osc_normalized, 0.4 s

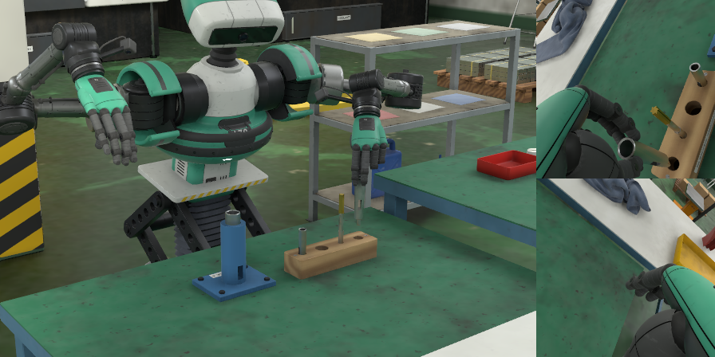R 406 -469 1102, 0 0 -100, 100 0 0, 96, tips 15 -12 123, 21 106 124, 4 106 125, -13 107 122, -28 104 102. L 441 111 945, 0 0 -100, -76 65 0, 15, tips 15 -30 125, 25 -58 126, 7 -61 125, -9 -40 58, -21 -40 53. Camera 1819 -1198 1534, -76 58 -30, 61 79 0

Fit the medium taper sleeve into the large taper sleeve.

[0.000, 0.000, 0.000, 0.000, 0.000, 0.000, -1.00, 0.000, 0.000, 0.000, 0.000, 0.000, 0.000, 0.000, 0.000, 0.000, 0.000, 0.000, 0.000, 0.000, 0.000, 0.000, -0.001, 0.001, 0.402, 0.000, 0.000, 0.000, 0.99, 0.000, 0.000, 0.000, 0.000, 0.000, 0.000, -0.003, 0.006, -0.005, -0.006, -0.001, -0.008, -0.002, -0.006, -0.008]
